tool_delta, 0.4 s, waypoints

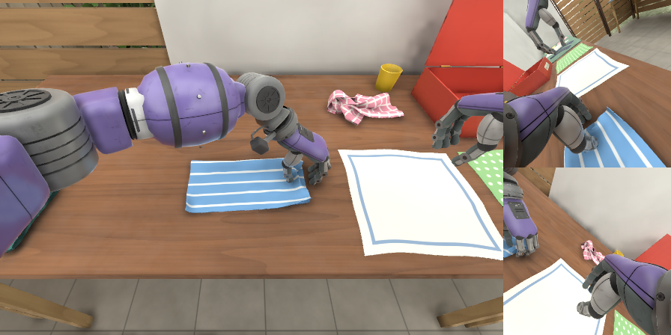R 352 295 300, 0 100 0, -17 1 99, 27, tips 15 26 125, 21 68 126, 4 68 125, -12 68 121. L 112 411 329, -1 100 0, -100 -1 0, 34, tips 15 -22 124, 21 -71 125, 4 -71 125, -12 -72 121. Base. Head 0 49. Camera 428, 0 75 66, 100 0 0

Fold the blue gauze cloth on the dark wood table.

R500500500500500500501t500500500i500501500m500499500r500499500 L500496500500500500501t500500500i500499500m500500500r500500500 B500500500
